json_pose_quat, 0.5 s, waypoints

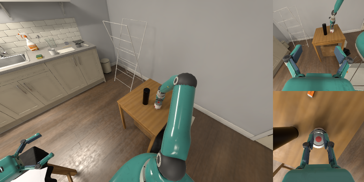R 361 -633 819, 15 -29 -94, -89 -46 0, 30. L 475 123 1089, 13 -98 -17, -96 -8 -28, 96. Camera 118 -59 1522, 50 -51 -70, -72 -70 0
{"right": {"position": [0.361, -0.633, 0.819], "rotation": [0.088, 0.843, -0.511, 0.143], "gripper": 0.030}, "left": {"position": [0.475, 0.123, 1.089], "rotation": [0.353, 0.497, -0.580, 0.540], "gripper": 0.096}}

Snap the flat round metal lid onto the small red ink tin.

{"right": {"position": [0.361, -0.632, 0.796], "rotation": [0.088, 0.843, -0.512, 0.142]}, "left": {"position": [0.476, 0.123, 1.088]}}
